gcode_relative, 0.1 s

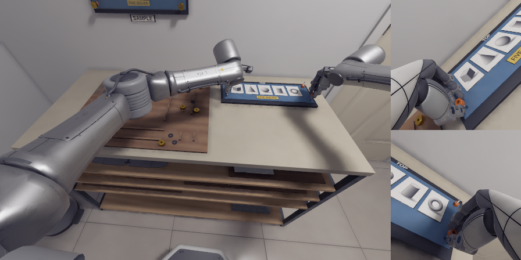R 819 -457 57, 1 0 -100, 100 -8 1, 9, tips 16 37 134, 25 62 135, 6 62 135, -11 45 65. L 809 -70 56, -1 0 -100, -98 18 1, 8, tips 16 -37 134, 26 -62 135, 7 -61 135, -11 -44 65. Base. Camera 135 6 515, 66 7 -75, 11 -99 0

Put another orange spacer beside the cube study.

T1 G91 G1 X0.0 Y0.0 Z0.0 A0.0 B0.0 C0.0 S0.0
T2 G91 G1 X0.0 Y0.0 Z0.0 A0.0 B0.0 C0.0 S0.0
